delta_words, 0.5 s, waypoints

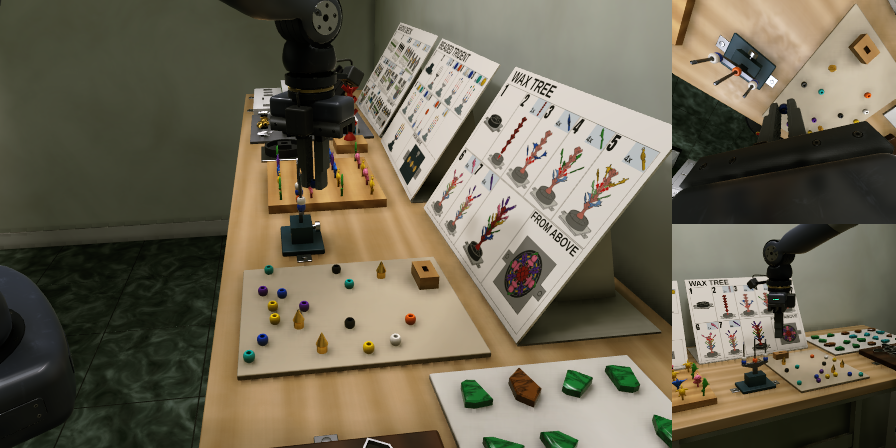R -35 275 737, 1 100 0, 89 -1 -46, 12. Base. Camera 420, 0 43 90, 100 1 0

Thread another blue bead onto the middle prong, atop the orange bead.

R left 28 up 24 away 78 tipaway 0 close 12 B500500500
